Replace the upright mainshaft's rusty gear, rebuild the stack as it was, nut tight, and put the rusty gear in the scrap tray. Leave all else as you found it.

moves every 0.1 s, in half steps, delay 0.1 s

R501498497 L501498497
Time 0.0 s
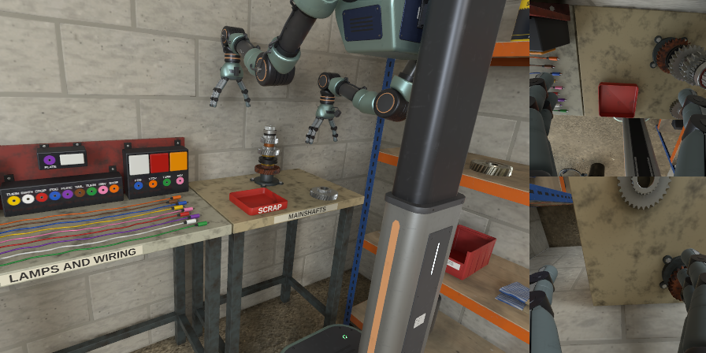C517 R564560586500600500416500445126t500425646i512574647m488574647e607517520 L468527565500600500584500555126t500575645i512426647m488426647e507495500

B500503502
B500512508
B500523515
B500535522
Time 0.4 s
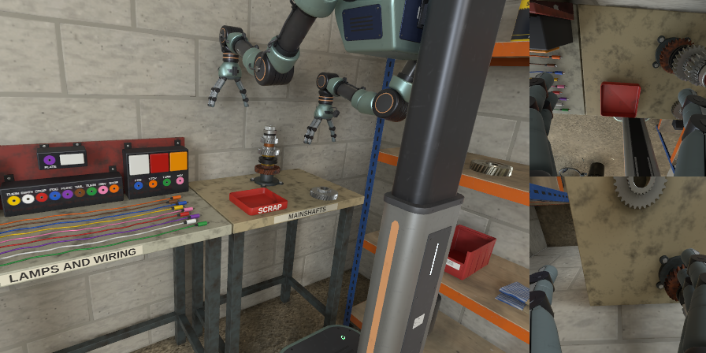C517 R562560585500600500417499444126t500425646i512574647m488574647e604517519 L467527564500600500583501556126t500575645i512426647m488426647e505495498

B500546529
B500553534
R494496494 B499560538
B498564541
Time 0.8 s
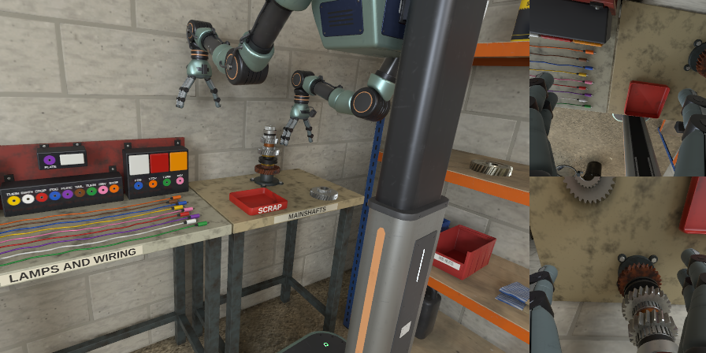C517 R531560569500600500423500437126t500425646i512574647m488574647e584517510 L438528538500600500577500563126t500575645i512426647m488426647e487495480

B498564542
B499563542
L507496501 B499563542
B499558538
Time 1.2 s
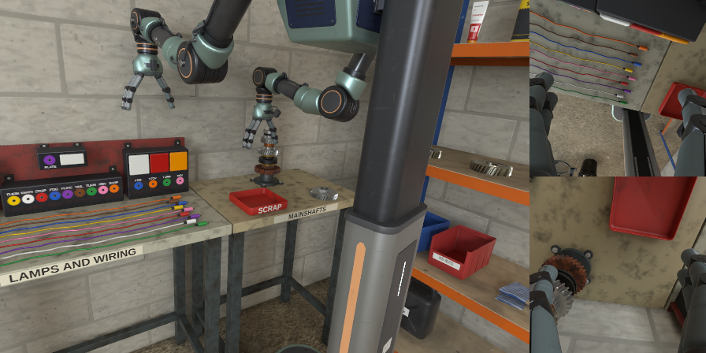C517 R496560544500600500431500427126t500425646i512574647m488574647e556517492 L408527501500600500569500573126t500575645i512426647m488426647e463495451

B499553534
B499545529
B500535523
B500523515
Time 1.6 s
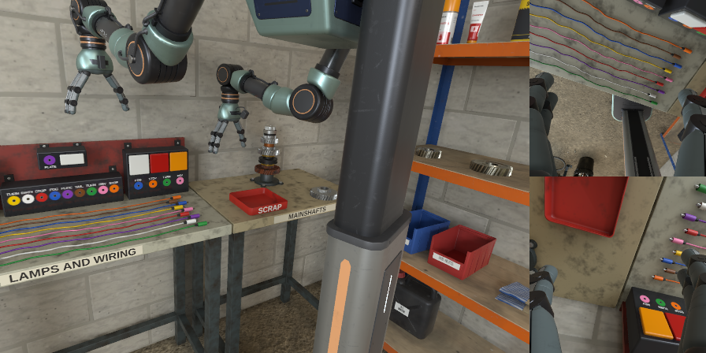C517 R470560521501600500439500421126t500425646i512574647m488574647e534517475 L386528470501600500561499579126t500575645i512426647m488426647e446495424

B500511508
hold
hold
hold
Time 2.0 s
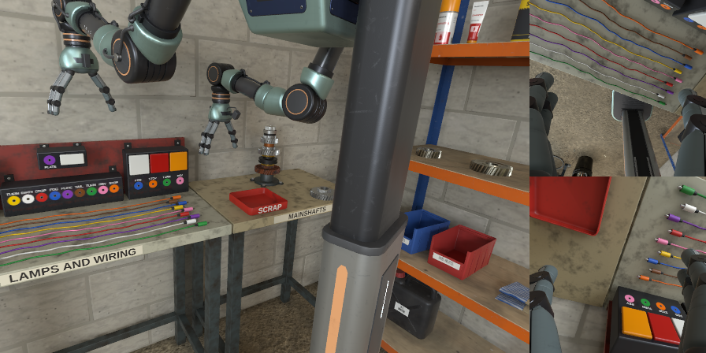C517 R466560517500600500441500420126t500425646i512574647m488574647e529517470 L383527464500600500559500580126t500575645i512426647m488426647e442495417

hold
hold
hold
hold
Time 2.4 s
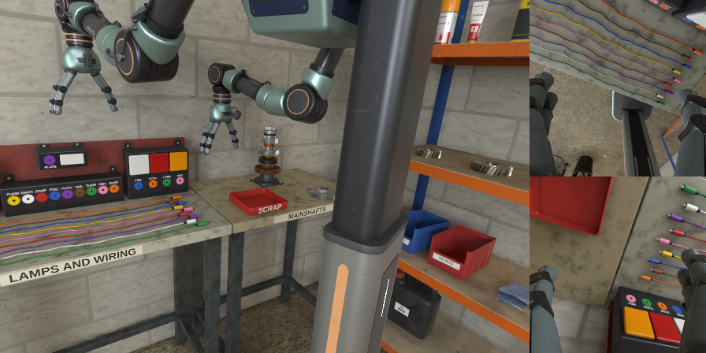C517 R466560517500600500440500420126t500425646i512574647m488574647e529517470 L384527464500600500560500580126t500575645i512426647m488426647e442495417

hold
hold
R504498503t500501500i500499500m500499500
R513494516500504500500t500509500i500491500m500491500
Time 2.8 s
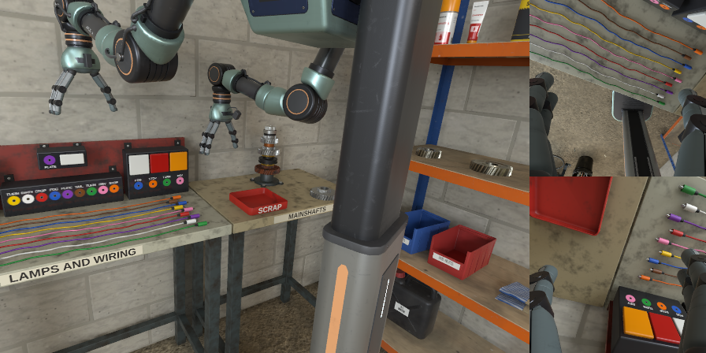C517 R466560517500600500440500420126t500425646i512574647m488574647e529517470 L384527465500600500560500580126t500575645i512426647m488426647e442495417

R521488532500510500500t500512500i500488500m500488500
R530484548500514500500t500511500i500489500m500489500
R535484554500516500500t500508499i500490499m500490499
R537484557500518500500t500507500i500489500m500489500
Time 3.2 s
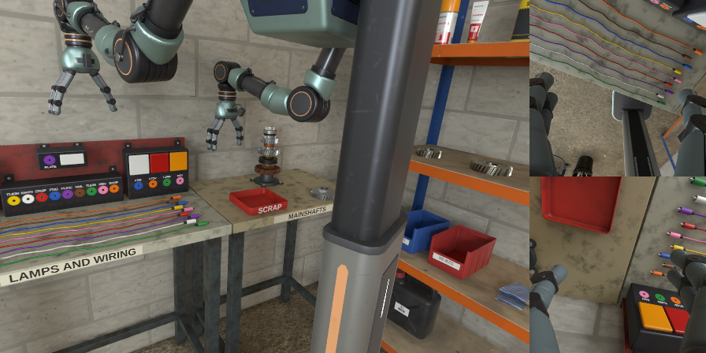C517 R470558525500600500435500424107t500437646i512561647m488561647e532517477 L383527464500600500560500580126t500575645i512426647m488426647e442495417

R537484557500518500500t500506500i500489500m500489500
R534484555500516500500t500506500i500488500m500488500
R534482555500516500500t500507500i500489500m500489500
R536482555500516500500t500508500i500489500m500489500
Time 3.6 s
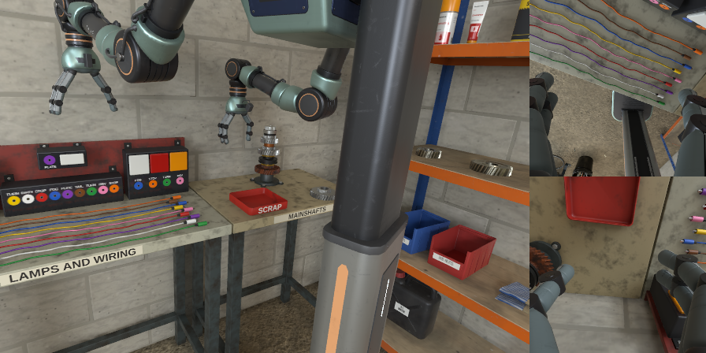C517 R478555538500600500425500434086t500445646i512548647m488548647e539517490 L384527465500600500560500580126t500575645i512426647m488426647e442495417

R536484555500516500500t500508500i500495500m500495500
R537482557501518502500t500508500i500496500m500496500
R536482555501516502500t500509500
R535484554500516500500t500500499i500497500m500497500
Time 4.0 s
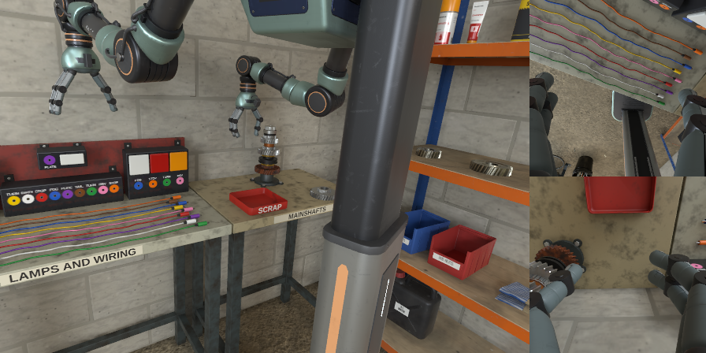C517 R485552549500600500418500443071t500453646i512541647m488541647e547513503 L384527465500600500560500580126t500575645i512426647m488426647e442495417

R534484555502516499500t500509499i500490499m500490499
R534484555502516499500t500502500i500498500m500498500
R535482554500516500500t500512499i500493499m500493499
R535482554500516500500t500500501i500504500m500504500
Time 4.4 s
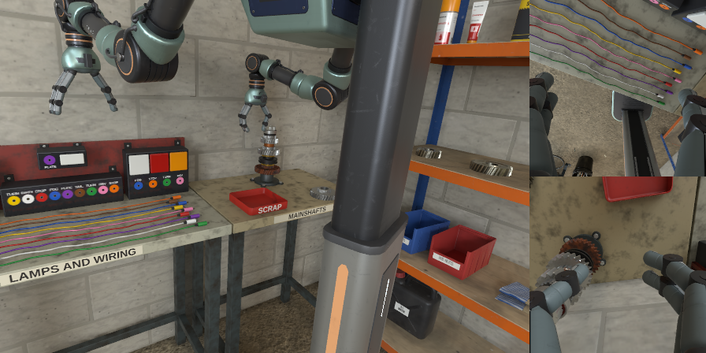C517 R492549561500600500412500453057t500460645i512535646m488535646e554508513 L384527465500600500560500580126t500575645i512426647m488426647e442495417

R535482554500516500500t500499500i500504500m500504500
R536482555500518500500
R535482556502518499500
R535484554502516499500
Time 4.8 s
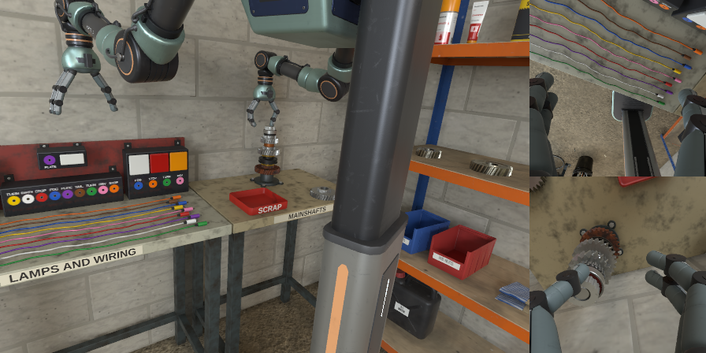C517 R501545576500600500406500466060t500461645i512538646m488538646e559502522 L384527465500600500560500580126t500575645i512426647m488426647e442495417

R535482552501516502500
R531484545501514502500
R522488533500510500500
R512492518502506499500
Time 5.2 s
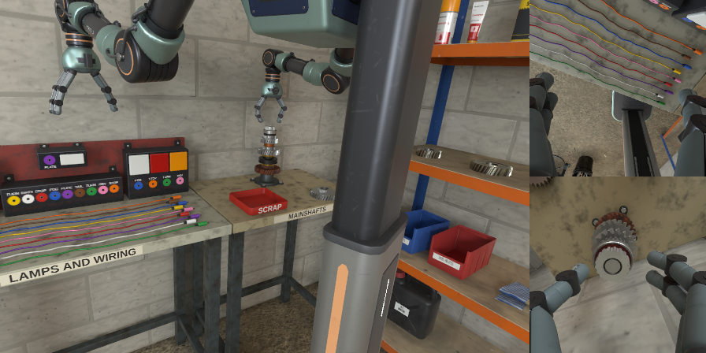C517 R507542587500600500403500477061t500460645i512538646m488538646e561496528 L384527465500600500560500580126t500575645i512426647m488426647e442495417

hold
hold
R502496495500500500500
hold
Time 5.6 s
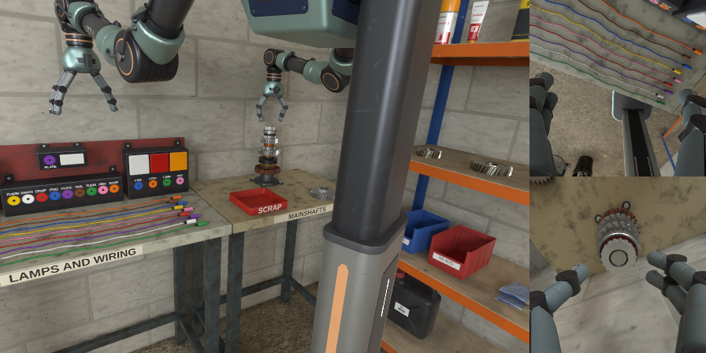C517 R508542588500600500402500478061t500460645i512538646m488538646e561494529 L384527465500600500560500580126t500575645i512426647m488426647e442495417

R501500497500514500500t500503500i500498500m500498500
R501504497500542500500t500507500i500495500m500495500
R500506496500566500500t500503500i500498500m500498500
R501508493500580500500t500499500
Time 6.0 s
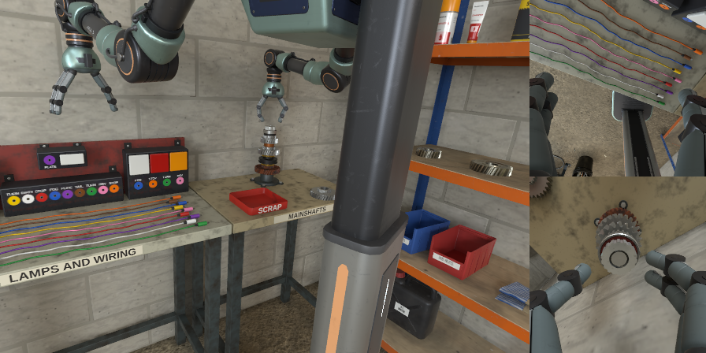C517 R508542588500600500400500500055t500464645i512536646m488536646e561494529 L384527465500600500560500580126t500575645i512426647m488426647e442495417

R501508493500586500500i500501500m500501500
R502510495500590500500t500498500i500501500m500501500
R503512496502592499500
R501514497502590499500
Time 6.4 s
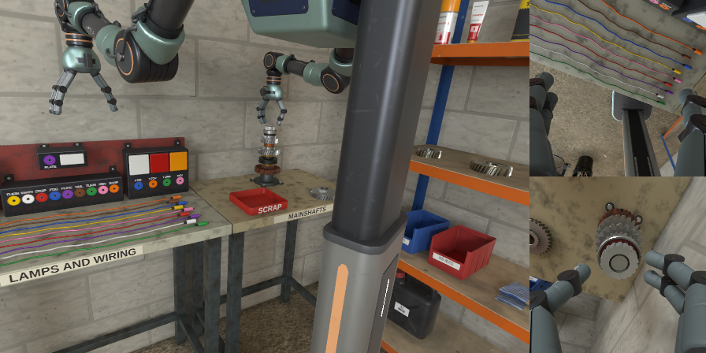C517 R508545588500600500420500560057t500462645i512536646m488536646e561495528 L384527465500600500560500580126t500575645i512426647m488426647e442495417

R500516496500584500500
R500514496500572500500
R501510497500550500500t500508500i500492500m500492500
Rt500512500i500488500m500488500
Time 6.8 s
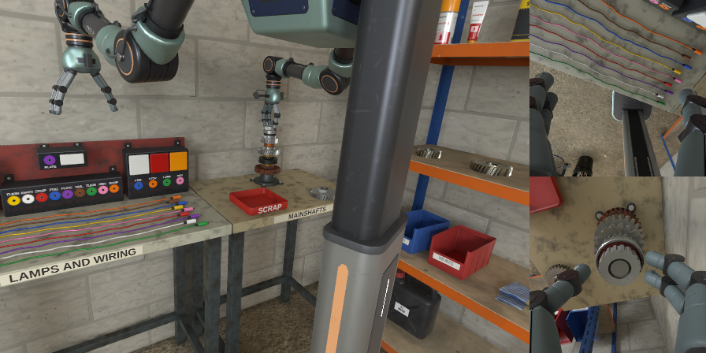C517 R508549588501600500465501594057t500462645i512536646m488536646e560496527 L384527465500600500560500580126t500575645i512426647m488426647e442495417

Rt500512500i500488500m500488500
R500496496503500501500t500503500i500498500m500498500
Rt500509497i500493498m500494498
R502496495500500500500t500519493i500485495m500486495
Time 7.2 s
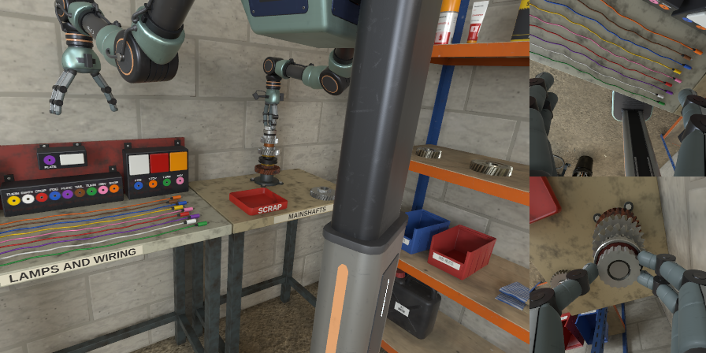C517 R508549588500600500470500596040t500471646i512529647m488528647e560497527 L384527465500600500560500580126t500575645i512426647m488426647e442495417

Rt500518494m500486496
R501496497i500484496m500486497
Rm500486497
hold
hold
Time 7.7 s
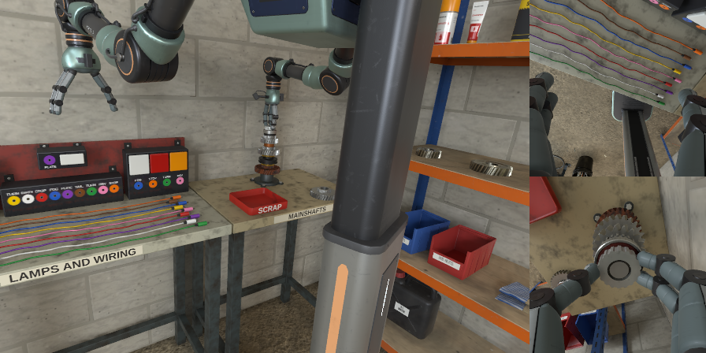C517 R508549588500600500470500595037t500473645i512527646m488526646e560497527 L384527465500600500560500580126t500575645i512426647m488426647e442495417

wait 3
R501492493
hold
R501492493t500518495i500484496m500485496
Rt500520493i500482495m500483495
Rt500523492i500480494m500481494
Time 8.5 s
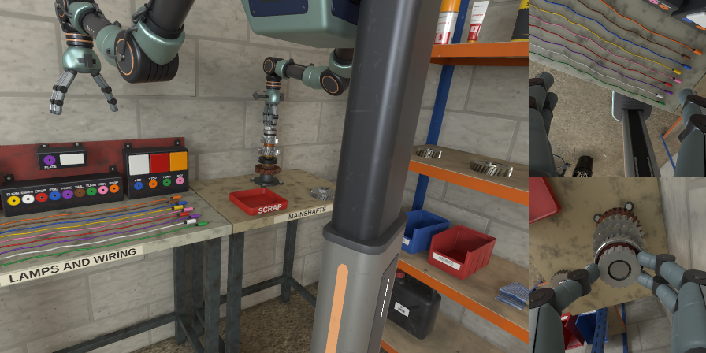C517 R508549588500600500470500595037t500474645i512528647m488527646e561497527 L384527465500600500560500580126t500575645i512426647m488426647e442495417

Rt500524490i500478493m500480493
R501492493500494500500t500523491
R502492495500484500500
R502492495500466500500
R502492495500446500500
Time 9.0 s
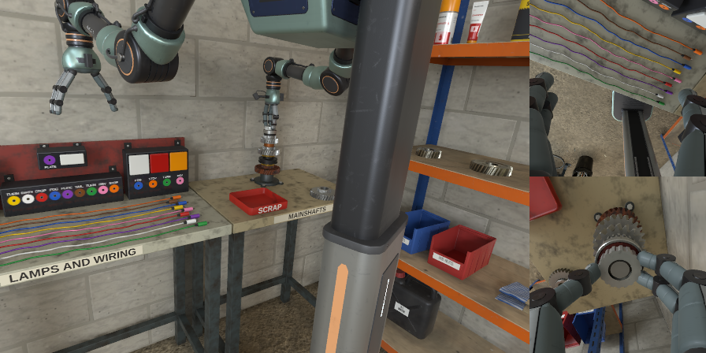C517 R508549588500600500466500594036t500474645i512528646m488527646e561497527 L384527465500600500560500580126t500575645i512426647m488426647e442495417

R502492495500428500500
R502492495500410500500
R502492495500400500500
R502492495500394500500
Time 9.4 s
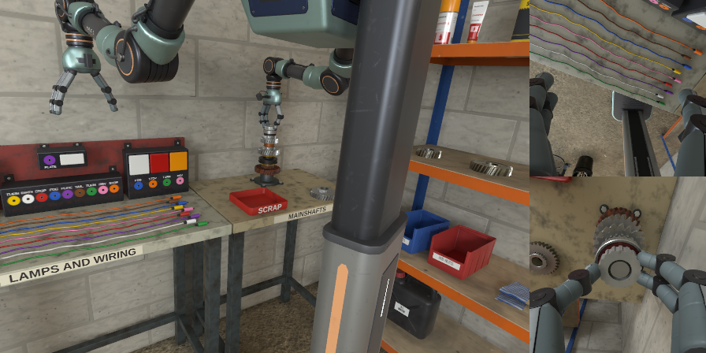C517 R508549588500600500425500566036t500474645i512528646m488527646e561497527 L384527465500600500560500580126t500575645i512426647m488426647e442495417

R501492493500396500500
R501492493500396500500
R501492493500396500500
R501492493500396500500
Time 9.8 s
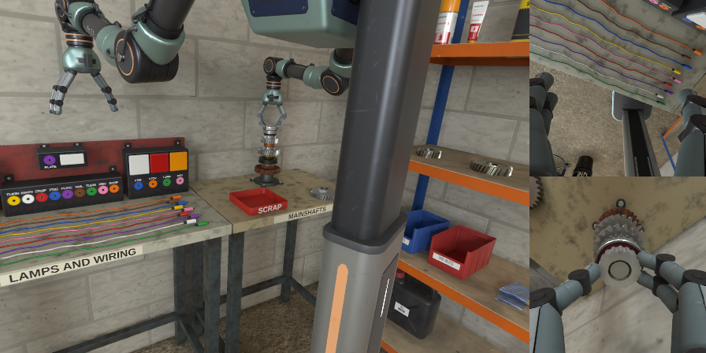C517 R508549588500600501400500496036t500474645i512527646m488527646e561497527 L384527465500600500560500580126t500575645i512426647m488426647e442495417

R501492493499398498500
R501492493499398498500
R502492492500396500500
R502492492500398500500
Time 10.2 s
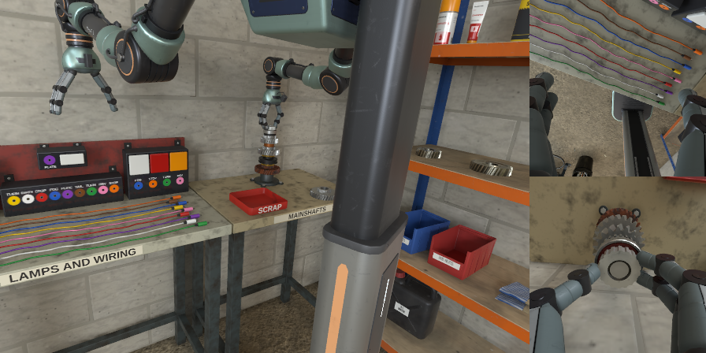C517 R508549588500600500431500428036t500474645i512527646m488526646e560496527 L384527465500600500560500580126t500575645i512426647m488426647e442495417

R503492494500398500500
R503492494500396500500
R503492494500396500500t500513496i500490497m500490497
R503492494500398500500t500501500i500500501m500500501
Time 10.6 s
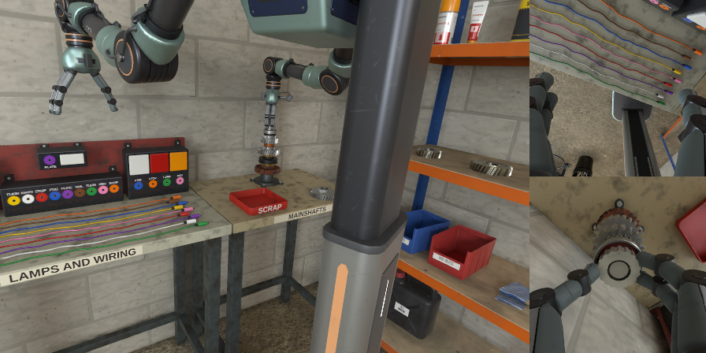C517 R508549588499600500500500400036t500473645i512527646m488526646e561496527 L384527465500600500560500580126t500575645i512426647m488426647e442495416

R503492494500418500500t500499500i500502500m500502500
R504492495500460500500t500498500i500503500m500503500
R504494495500514500500t500499499i500503499m500503499
R503498496502568499500m500502500
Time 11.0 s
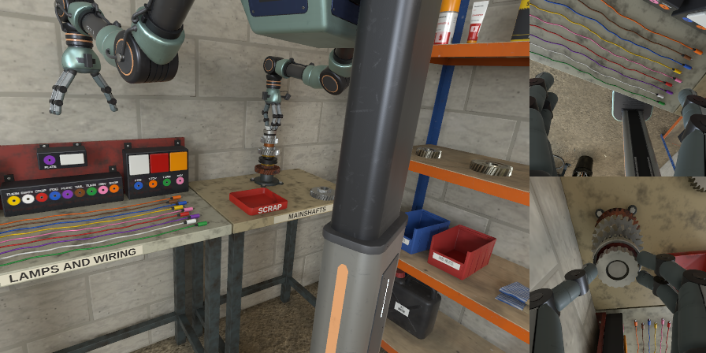C517 R508548588499600500552500414041t500469646i512528647m488528646e561496528 L384527465500600500560500580126t500575645i512426647m488426647e442495417

R501498497502602499500
R501498497500612500500
R503496496500610500500
R503496496500610500500
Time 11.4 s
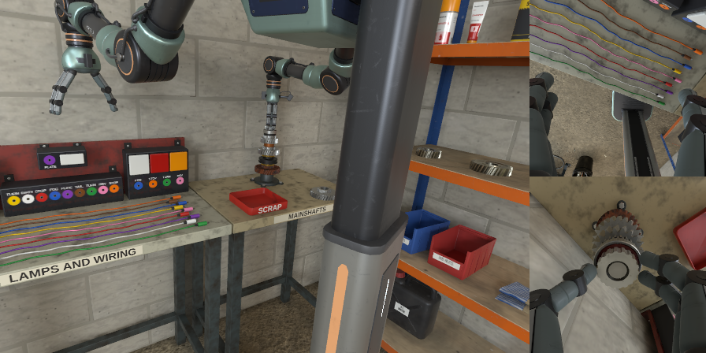C517 R508548588500600500500500400044t500469645i512530646m488530646e561496527 L384527465500600500560500580126t500575645i512426647m488426647e442495417

R502498495500612500500
R500498496500612500500t500500501
R500498496500612500500
R501496497500612500500t500499500
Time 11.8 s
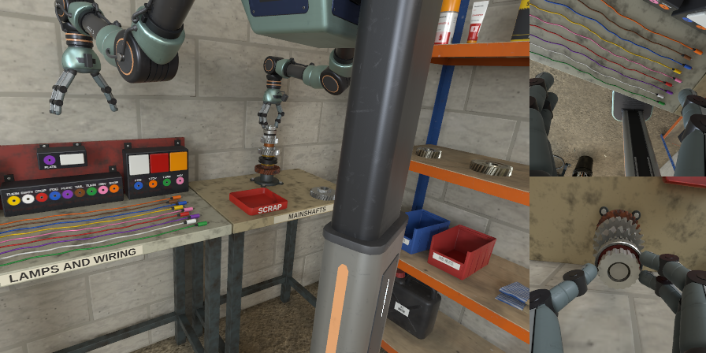C517 R508549588500600500420500441044t500469645i512531646m488530646e561496527 L384527465500600500560500580126t500575645i512426647m488426647e442495417

R503496496500612500500t500499500
R503496496501612502500m500501500
R502498495502614499500
R500498496500614500500
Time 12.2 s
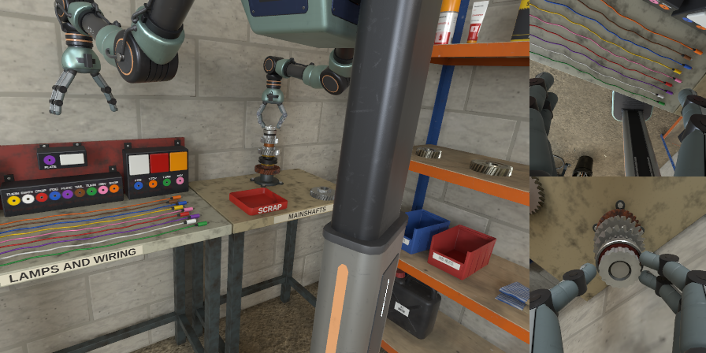C517 R508548588500600500400500509045t500468645i512531646m488530646e561496527 L384527465500600500560500580126t500575645i512426647m488426647e442495417

R500496496500612500500
R501496497500614500500m500499500
R501496497500612500500i500500501
R500498496502612499500
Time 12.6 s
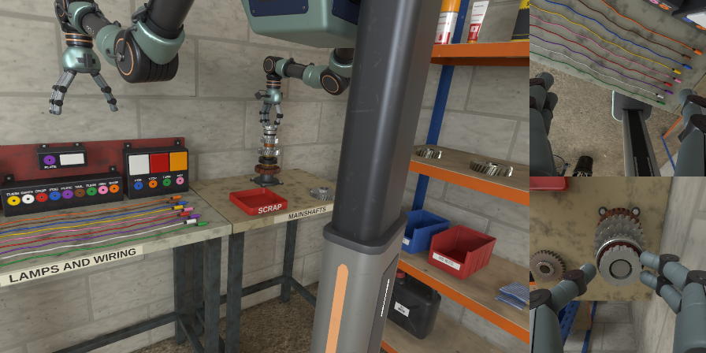C517 R508549588500600500449500586046t500468645i512531646m488531646e561496527 L384527465500600500560500580126t500575645i512426647m488426647e442495417

R500498496502612499500
R500498496501612502500
R501496497501612502500
R499496498500614500500
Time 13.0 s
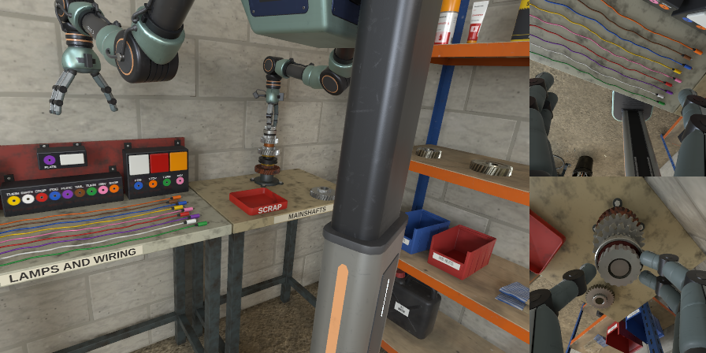C517 R508549587500600500529500596046t500468645i512531647m488531646e561496527 L384527465500600500560500580126t500575645i512426647m488426647e442495417

R499496498500612500500
R501498497500612500500
R501498497500612500500
R501498497500612500500
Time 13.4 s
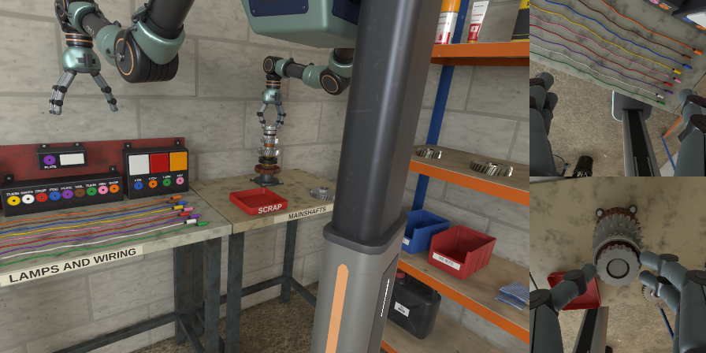C517 R508549588500600500591500542045t500468645i512531647m488531646e560496527 L384527465500600500560500580126t500575645i512426647m488426647e442495417

R501496497502614499500t500501500i500494499m500495500
R501496497502614499500t500500501
R501498497500588500500t500500501i500494500m500495500
R501498497500542500500t500501500i500495500m500495500
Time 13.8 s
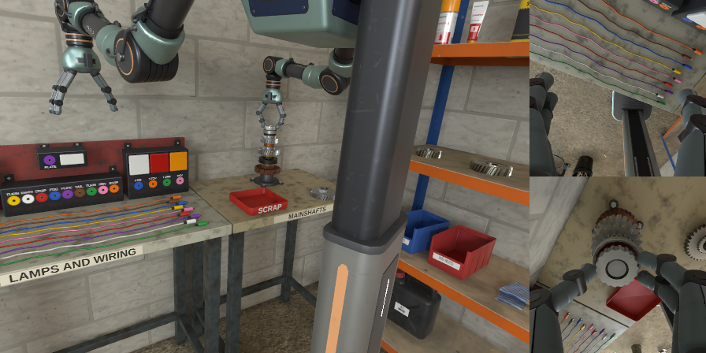C517 R508549588500600500592500460042t500468646i512527646m488528646e560496527 L384527465500600500560500580126t500575645i512426647m488426647e442495417

R501496497500512500500t500506498i500497499m500497499
Rt500515495i500491497m500490497
Rt500523493i500485495m500485495
R500496496500474500500t500523493i500484495m500484495
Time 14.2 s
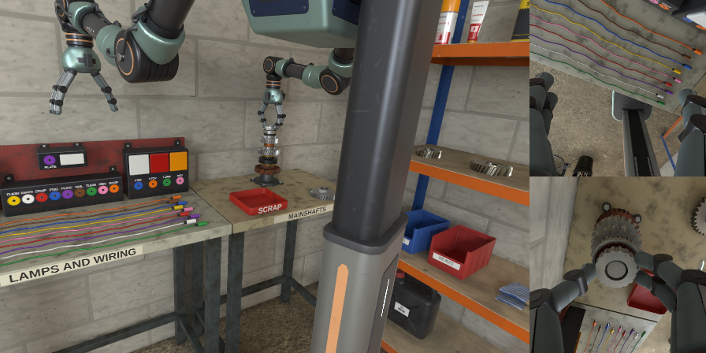C517 R508549588500600500582500443038t500470645i512525646m488525646e560496527 L384527465500600500560500580126t500575645i512426647m488426647e442495417

R502496495500430500500t500523493i500483495m500482495
R502496495500400500500i500482495
R502494495500390500500t500524492i500481494m500481494
R502494495501388502500t500525491i500480494m500481494
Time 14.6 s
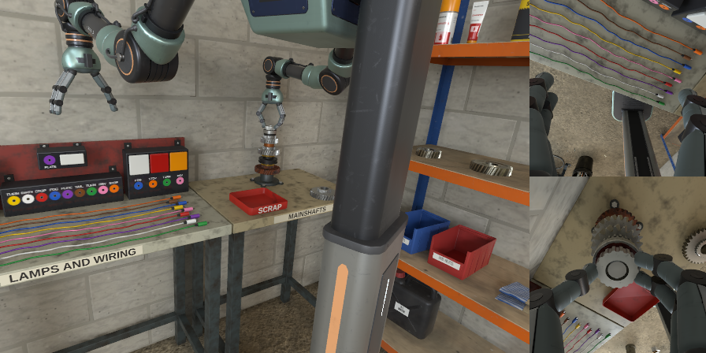C517 R508549588500600500599499484036t500471645i512524646m488524646e560496527 L384527465500600500560500580126t500575645i512426647m488426647e442495417

R501496493501386502500
R501496493500386500500
R501496493500388500500
R502496492500386500500
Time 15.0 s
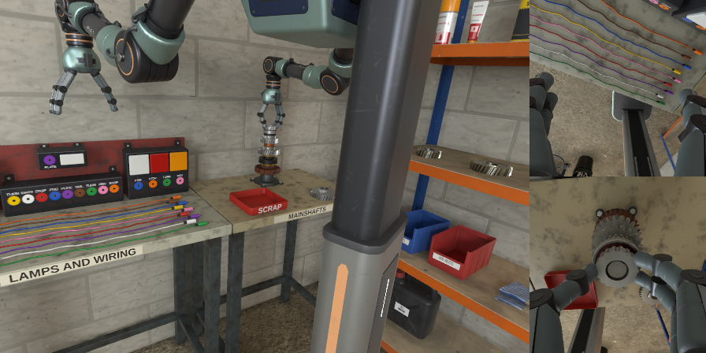C517 R508549588500600500578500562036t500471645i512524646m488524646e560496527 L384527465500600500560500580126t500575645i512426647m488426647e442495417

R503496494500388500500
R503496494499386498500
R503496494499390498500
R505496493498390501500
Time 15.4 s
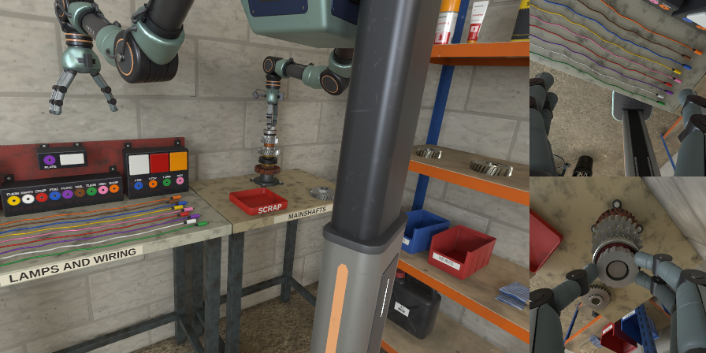C517 R508549588500600501505499600036t500472645i512525646m488525646e560496527 L384527465500600500560500580126t500575645i512426647m488426647e442495417

R505496493498390501500
R506496494499388498500i500479493m500479493
R506496494499386498500
R504496495499386498500
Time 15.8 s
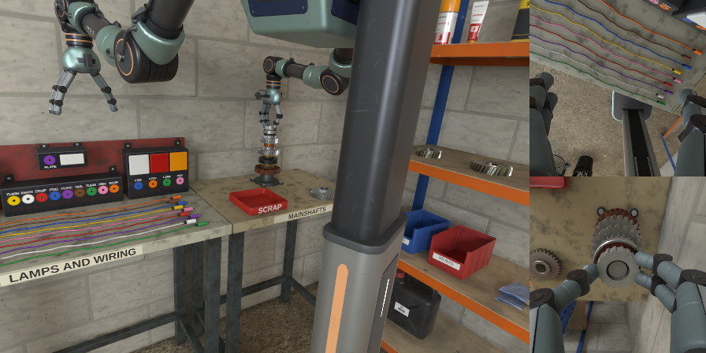C517 R508549588500600500430499571036t500472645i512525646m488525646e561496527 L384527465500600500560500580126t500575645i512426647m488426647e442495417

R504496495500390500500
R506496494500388500500
R504496495499390498500
R505496497501388497500
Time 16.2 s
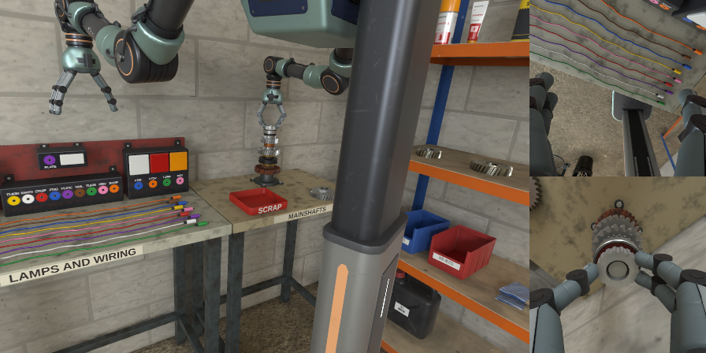C517 R508549588499600500400499506036t500472645i512525646m488525646e561496527 L384527465500600500560500580126t500575645i512426647m488426647e442495417

R505496497502390499500
R505496497502390499500
R505496497499386498500
R504496498499388498500
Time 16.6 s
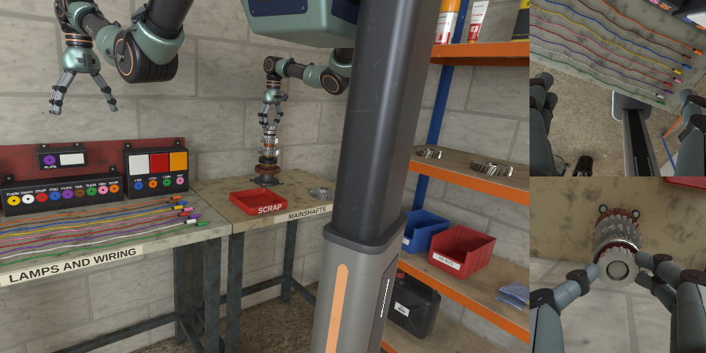C517 R508549588499600500437500423036t500472645i512525646m488525646e561496527 L384527465500600500560500580126t500575645i512426647m488426647e442495417

R503496496502388499500
R503496496502388499500t500513497i500489497m500489497
R503496496502388499500t500501500i500500501m500500501
R503496496500414500500t500499500i500502500m500502500
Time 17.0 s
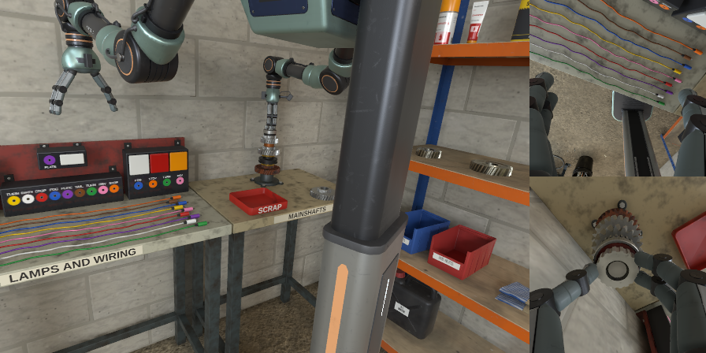C517 R508548588500600500516500401036t500471645i512525646m488525646e560496528 L384527465500600500560500580126t500575645i512426647m488426647e442495417

R503496496500456500500t500498500i500503500m500503500
R501496497500514500500t500498499i500503499m500503499
R501498497500568500500
R501498497500600500500
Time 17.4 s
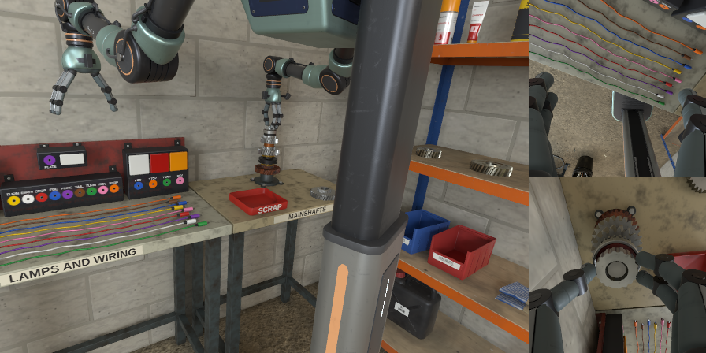C517 R508548588500600499546499411042t500468645i512527647m488528647e560496528 L384527465500600500560500580126t500575645i512426647m488426647e442495417

R503496496502610499500i500501500m500501500
R503496496502612499500t500501500i500502500m500502500
R503498496501614502500
R501498497501610502500
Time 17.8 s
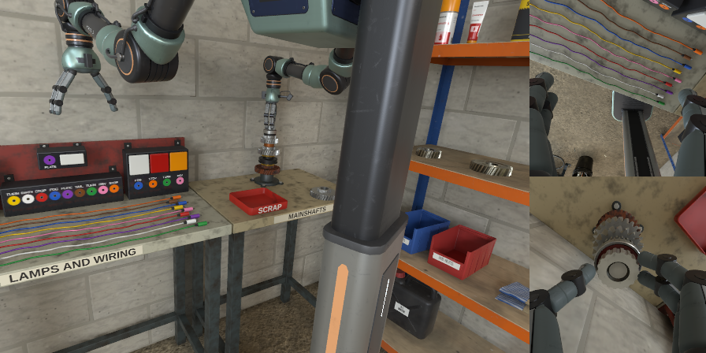C517 R508548588500600500469500405044t500468645i512529646m488529646e560496528 L384527465500600500560500580126t500575645i512426647m488426647e442495417

R501498497500612500500
R500496496500614500500
R500496496500612500500
R502498495500610500500t500500501
